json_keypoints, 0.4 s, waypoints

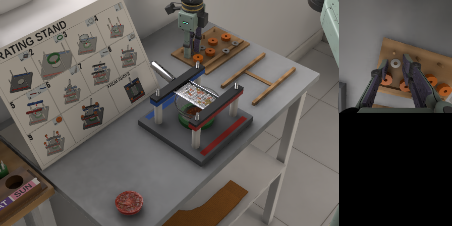R 796 95 26, 0 0 -100, 53 -85 0, 32. Base. Camera -204 772 882, 63 -38 -68, -51 -86 0
{"arm": {"points": [796.6, 94.4, 146.4, 782.3, 116.7, 26.5, 810.2, 72.5, 26.4]}, "base": [0.0, 0.0, 0.000]}

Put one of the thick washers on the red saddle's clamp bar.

{"arm": {"points": [796.7, 94.4, 145.4, 786.1, 110.8, 25.5, 806.4, 78.5, 25.4]}, "base": [-0.2, 0.2, 0.000]}
